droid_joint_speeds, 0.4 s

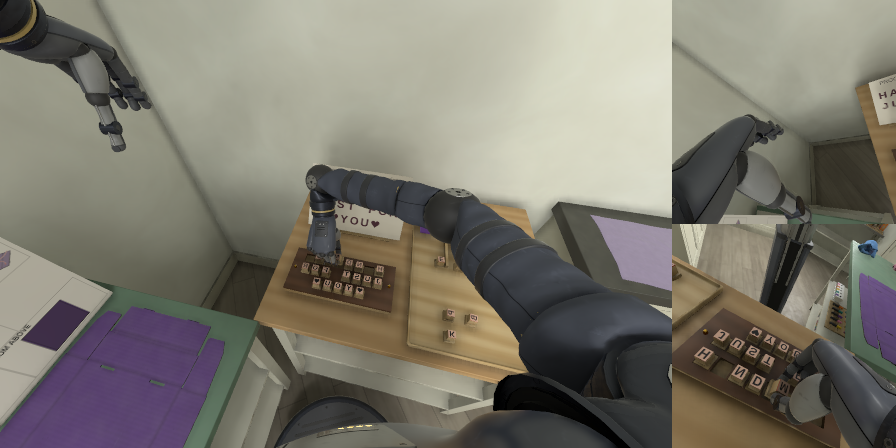R joints 67 12 -85 54 96 -99 -107, 502 -100 60, 0 -25 -97, -90 42 -11, 5, tips 15 32 124, 16 60 125, 7 45 63, -10 43 56, -22 42 51. L joints 100 46 -63 106 74 -101 53, 537 202 474, 0 0 -100, -100 0 0, 96, tips 15 12 123, 21 -106 124, 4 -106 125, -13 -107 122, -28 -104 102. Torso joints 819. Base. Camera 126 -16 666, 63 -13 -77, -21 -98 0

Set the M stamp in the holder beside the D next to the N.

[0.00, 0.00, 0.00, 0.00, 0.00, 0.00, 0.00, 1.00, 0.000, 0.000, 0.000, 0.000, 0.000, 0.000, 0.000, 0.000, 0.000, 0.000, 0.000, 0.000, 0.000, 0.000, 0.000, 0.00, 0.00, 0.00, 0.00, 0.00, 0.00, 0.00, 0.00, 0.000, 0.000, 0.000, 0.000, 0.000, 0.000, 0.000, 0.000, 0.000, 0.000, 0.000, 0.000, 0.000, 0.000, 0.000, 0.000, 0.000, 0.000, 0.000]
